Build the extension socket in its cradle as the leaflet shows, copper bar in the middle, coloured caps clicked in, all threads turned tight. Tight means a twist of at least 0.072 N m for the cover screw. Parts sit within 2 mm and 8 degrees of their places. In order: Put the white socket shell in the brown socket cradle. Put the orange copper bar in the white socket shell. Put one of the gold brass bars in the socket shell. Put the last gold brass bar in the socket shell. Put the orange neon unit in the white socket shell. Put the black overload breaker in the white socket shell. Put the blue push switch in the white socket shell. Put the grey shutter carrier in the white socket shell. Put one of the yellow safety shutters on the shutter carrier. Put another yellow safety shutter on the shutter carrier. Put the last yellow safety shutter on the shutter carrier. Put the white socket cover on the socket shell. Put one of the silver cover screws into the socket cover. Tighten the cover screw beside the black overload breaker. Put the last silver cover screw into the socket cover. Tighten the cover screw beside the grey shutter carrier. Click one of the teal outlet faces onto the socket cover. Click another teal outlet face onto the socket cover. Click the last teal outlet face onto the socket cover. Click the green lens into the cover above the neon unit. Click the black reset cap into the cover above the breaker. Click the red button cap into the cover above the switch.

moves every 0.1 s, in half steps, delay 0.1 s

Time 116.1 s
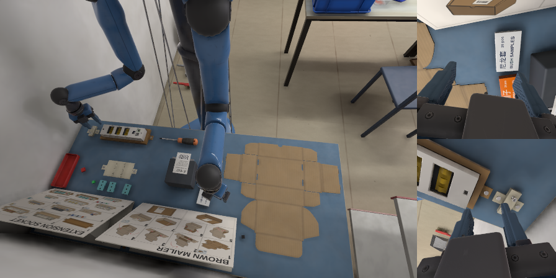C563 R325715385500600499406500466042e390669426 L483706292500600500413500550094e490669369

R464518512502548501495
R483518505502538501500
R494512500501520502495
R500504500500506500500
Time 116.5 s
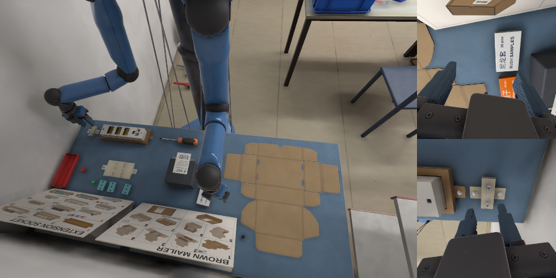C563 R318719387500600500400500499032e387669425 L483706292500600500413500550094e490669369

R502500499500500500495
R500498500
R500498500500500500495
R500504500
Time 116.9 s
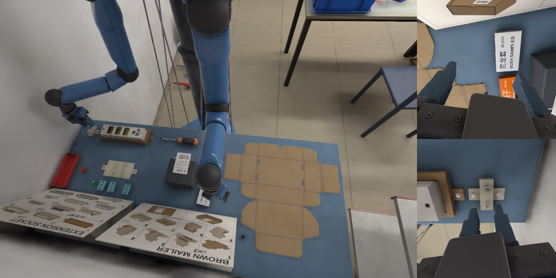C563 R318719387500600500400500499022e387669425 L483706292500600500413500550094e490669369

R500518500500500500496
R501530498
R501528498
R500518500
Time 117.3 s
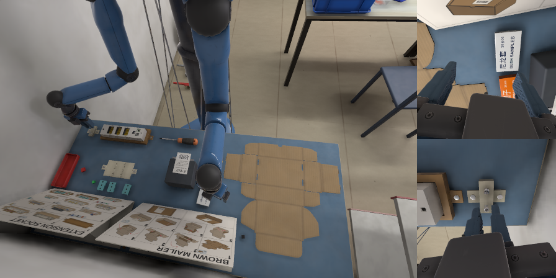C563 R318723387500600500400500500018e387669425 L483706292500600500413500550094e490669369

hold
hold
R500498500498500501494
hold
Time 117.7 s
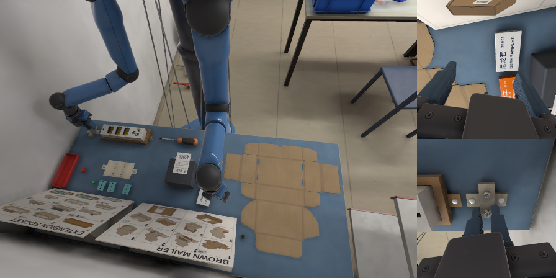C563 R318725387500600500400500500018e388669425 L483706292500600500413500550094e490669369

hold
R500500500500500500495
R500500500500500500496
hold
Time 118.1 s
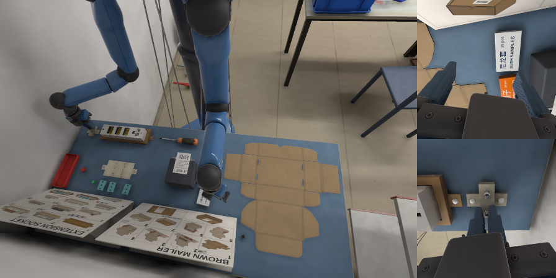C563 R318725387500600499400500500008e388669425 L483706292500600500413500550094e490669369

R500500500500500500497
hold
hold
R500488500
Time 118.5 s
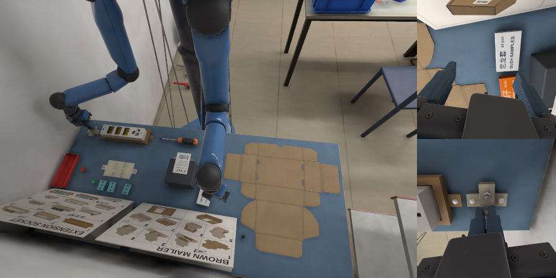C563 R318725387500600499400500500007e388669425 L483706292500600500413500550094e490669369

R502470499
R515454496501484502500
R535446493501458502500
R562450486502432499500
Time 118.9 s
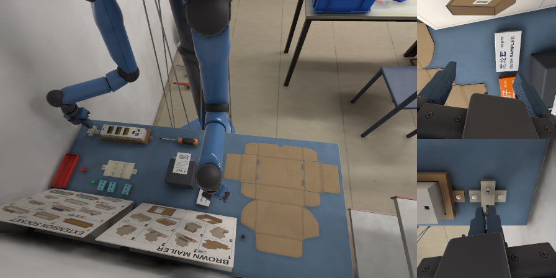C563 R320717386499600500400499490007e390669426 L483706292500600500413500550094e490669369

R586462482501412498500
R600478478500400500500
R605492475500398500500
R605498477499398498500
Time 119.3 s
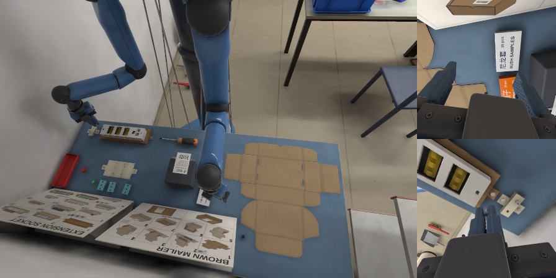C563 R339710382499600500428499430007e400669433 L483706292500600500413500550094e490669369

R605500477499396498500
R605502477499396498500
R605502475499398498500
R605502475499398498500
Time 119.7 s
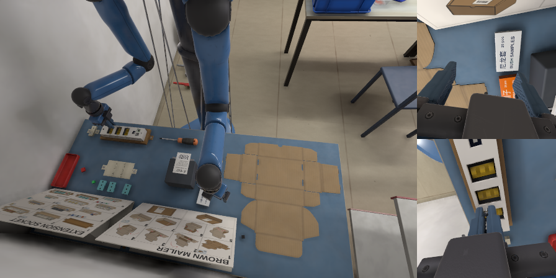C563 R362710377499600500498500400007e405668443 L483706292500600500413500550094e490669369

R605502475499398498500
R595500477499396498500
R580500481499396498500
R560504486499408498500
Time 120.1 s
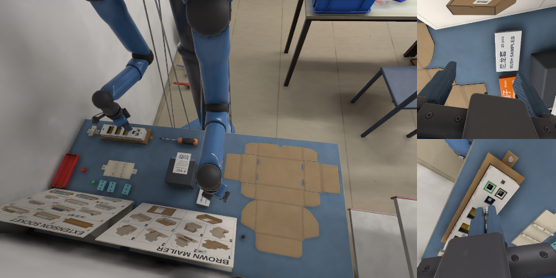C563 R383710372499600500569501428007e401667448 L483706292500600500413500550094e490669369

R541508489499426498500
R523508494499452498500
R509504496499480498500
hold
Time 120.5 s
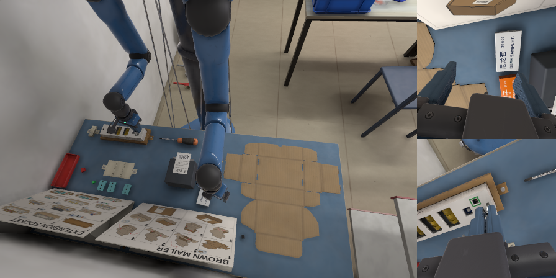C563 R391711370500600500595500467007e399668448 L483706292500600500413500550094e490669369

hold
hold
R501510502
R501520504
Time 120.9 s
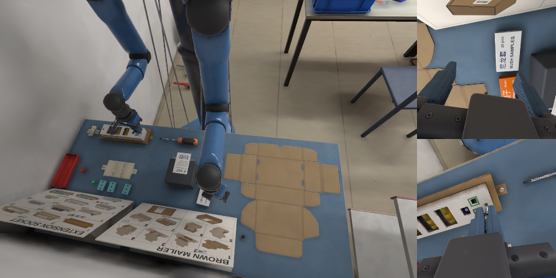C563 R391712370500600500595500468007e399667448 L483706292500600500413500550094e490669369

R501522502
R498520501
R498516501
R500510500
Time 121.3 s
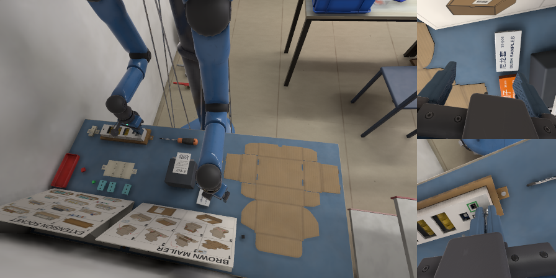C563 R391717370500600500595500468008e399667449 L483706292500600500413500550094e490669369

R500504500
hold
hold
R500502500500550500500
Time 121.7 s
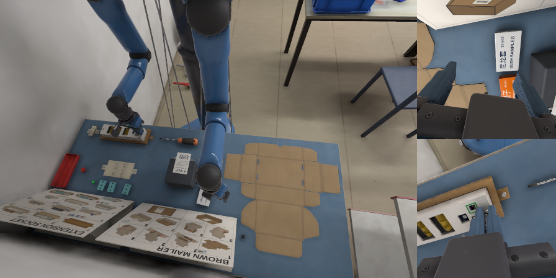C563 R391717370500600500595500467007e399667449 L483706292500600500413500550094e490669369

R500502500500600500500
R502502499500618500500
R502502499500618500500
R500502500500620500500
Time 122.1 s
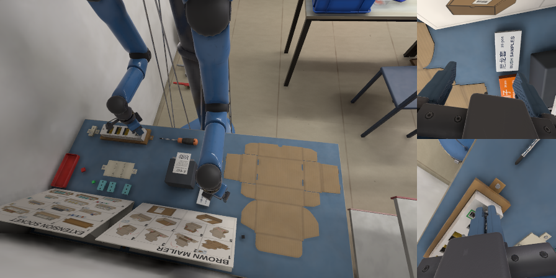C563 R391717370500600500542500409007e399667449 L483706292500600500413500550094e490669369

R500502500500620500500
R500502500500620500500
R500502500500620500500
R500502500500620500500
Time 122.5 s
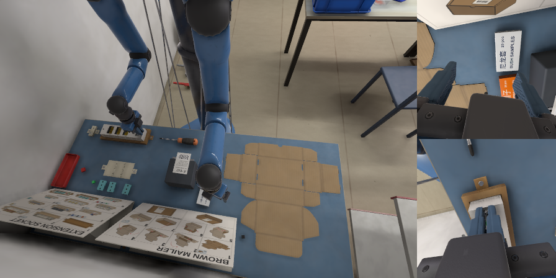C563 R391717370500600500455500411007e399667449 L483706292500600500413500550094e490669369

R500502500500620500500
R500502500500620500500
R500502500500620500500
R500502500500620500500
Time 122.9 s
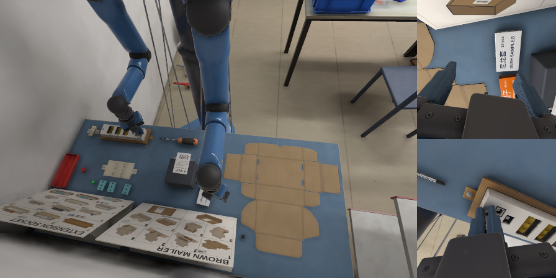C563 R391717370500600500402500479007e399667449 L483706292500600500413500550094e490669369

R499502498500620500500
R499502498500620500500
R499502498500620500500
R499502498498620501500
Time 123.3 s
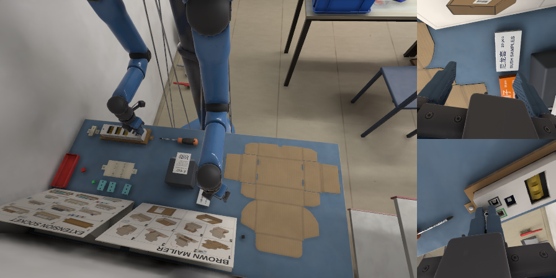C563 R391717370500600500422500563007e399667449 L483706292500600500413500550094e490669369

R500502500498620501500
R500502500500620500500
R500502500499620498500
R500502500498620501500
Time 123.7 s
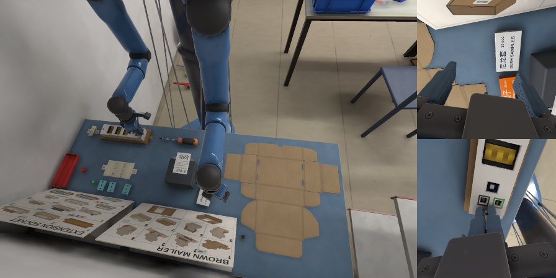C563 R391717370500600500501500600007e399667449 L483706292500600500413500550094e490669369

R500502500500620500500
R500500500500620500500
R500500500500620500500
R500500500500620500500
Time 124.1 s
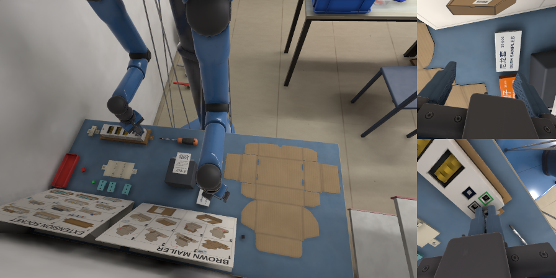C563 R391717370500600500579500561007e399667449 L483706292500600500413500550094e490669369

R500500500500612500500
R500500500498570501500
hold
hold
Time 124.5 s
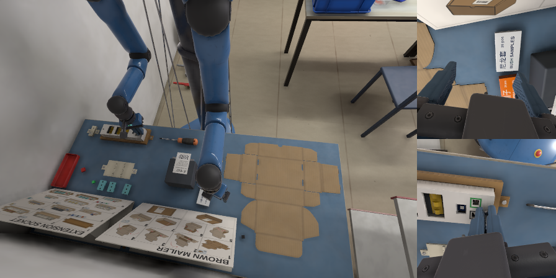C563 R391717370500600500599500512007e399667450 L483706292500600500413500550094e490669369

hold
R500500500500500500507
hold
hold
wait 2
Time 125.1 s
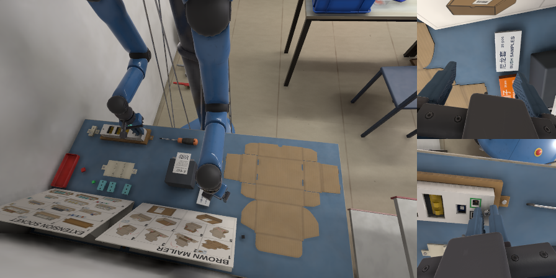C563 R391717370500600500599500512014e399667450 L483706292500600500413500550094e490669369

hold
R500500500500474500500
R500500500500426500500
R500500500500392500500
R500500500500382500500
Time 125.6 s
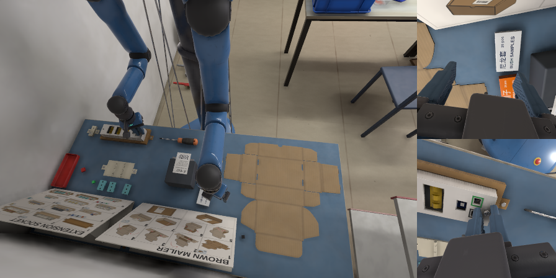C563 R391717370500600499588500547014e399667450 L483706292500600500413500550094e490669369

R500500500500382500500
R500500500501382502500
R500500500501382502500
R501500502500380500500
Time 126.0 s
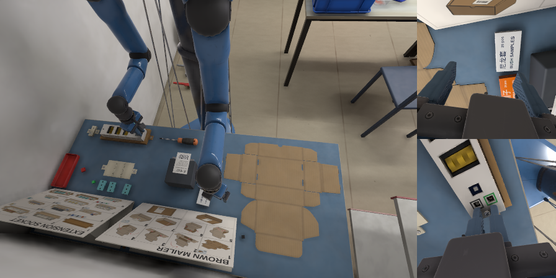C563 R391717370499600499519501598014e399667449 L483706292500600500413500550094e490669369

R501498502502380499500
R500498500500382500500
R499500498500382500500
R500500500500380500500
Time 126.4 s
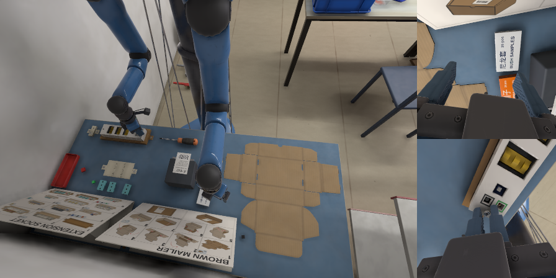C563 R391717370500600499435500576014e399667449 L483706292500600500413500550094e490669369

R500500500500380500500
R500500500501382502500
R500500500501382502500
R500500500500382500500
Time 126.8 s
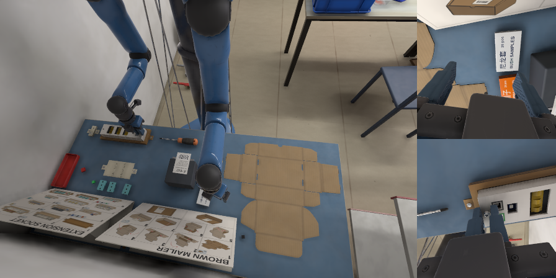C563 R391717370500600500400500496014e399667449 L483706292500600500413500550094e490669369

R500500500500382500500
R501498502500380500500
R501498502500380500500
R500500500500382500500
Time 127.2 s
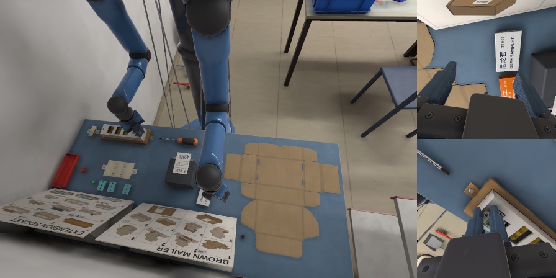C563 R391717370500600500441500419014e399667449 L483706292500600500413500550094e490669369

R500500500501382502500
R500500500501382502500
R500500500500382500500
R500500500500380500500
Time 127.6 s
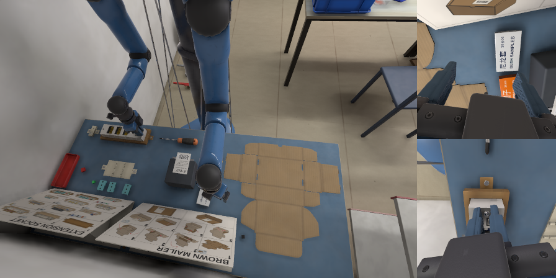C563 R391717370500600500526500403014e399667449 L483706292500600500413500550094e490669369

R500498500500380500500
R500498500500382500500
R500500500500410500500
R500500500500456500500
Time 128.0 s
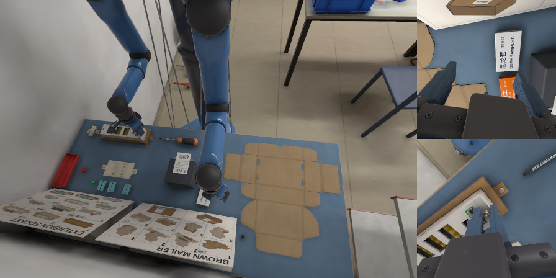C563 R391717370500600500591500458014e399667449 L483706292500600500413500550094e490669369

hold
hold
R500500500500500500495
hold
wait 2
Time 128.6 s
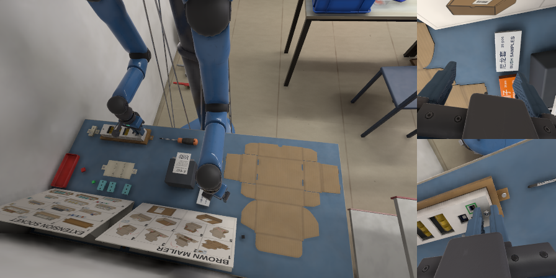C563 R391717370500600500595500468014e399667449 L483706292500600500413500550094e490669369

hold
R500500500500500500497
hold
hold
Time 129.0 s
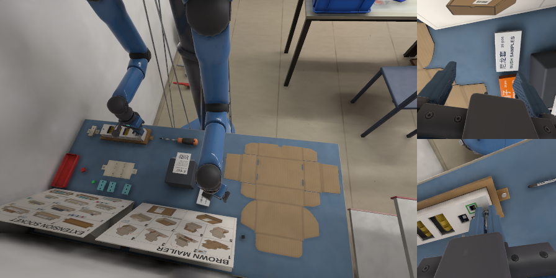C563 R391717370500600500595500468008e399667449 L483706292500600500413500550094e490669369

R500500500500508500500
R500500500500550500500
R500500500500594500500
R500500500500614500500
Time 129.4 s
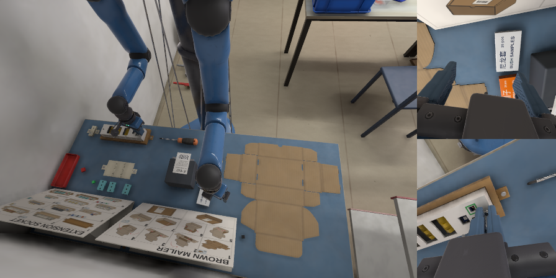C563 R391717370500600500584500445007e399667449 L483706292500600500413500550094e490669369

R500500500500618500500
R500500500500620500500
R500500500500620500500
R500500500498618501500
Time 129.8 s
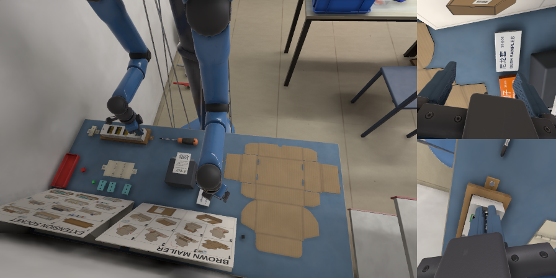C563 R391717370500600500509500400007e399667449 L483706292500600500413500550094e490669369

R500500500498618501500
R500500500500618500500
R500500500500618500500
R500500500500620500500
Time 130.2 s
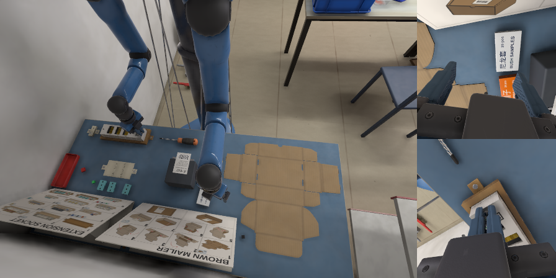C563 R391717370500600500428500430007e399667450 L483706292500600500413500550094e490669369

R500500500499620498500
R500500500499618498500
R499500498500618500500
R499500498500618500500
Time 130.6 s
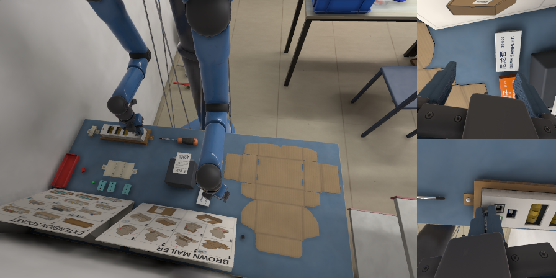C563 R391717370500600500401500512007e399667449 L483706292500600500413500550094e490669369

R499500498500620500500
R499500498500620500500
R500500500498618501500
R498500501498618501500
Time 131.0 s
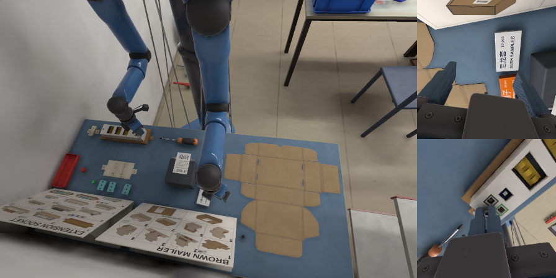C563 R391717370500600500448500586007e399667449 L483706292500600500413500550094e490669369

R498500501500618500500
R500500500500618500500
R500500500500618500500
R500500500500620500500
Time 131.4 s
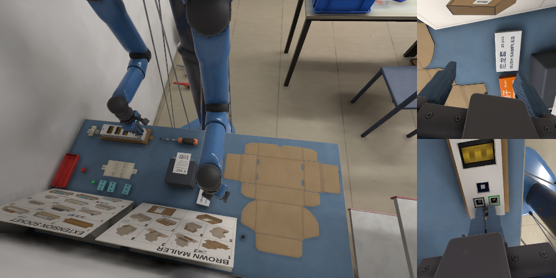C563 R391718370500600500534500594007e399667449 L483706292500600500413500550094e490669369

R500500500500620500500
R500500500498618501500
R500500500498610501500
R500500500500570500500
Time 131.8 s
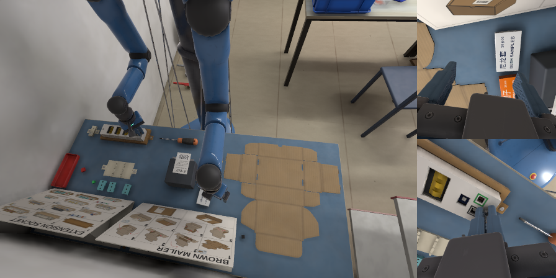C563 R391718370500600500595500533007e399667450 L483706292500600500413500550094e490669369

hold
hold
hold
R500500500500500500507
hold
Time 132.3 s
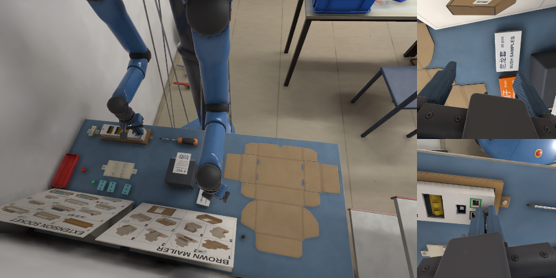C563 R391718370500600500599500513007e399667449 L483706292500600500413500550094e490669369

hold
hold
hold
hold
R500500500500474500500
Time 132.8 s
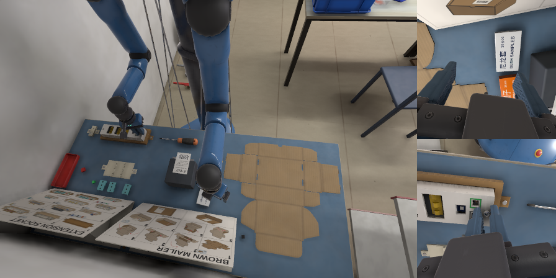C563 R391718370500600500599500513014e399667449 L483706292500600500413500550094e490669369

R500500500500426500500
R500500500500392500500
R501500502500382500500
R501500502500382500500
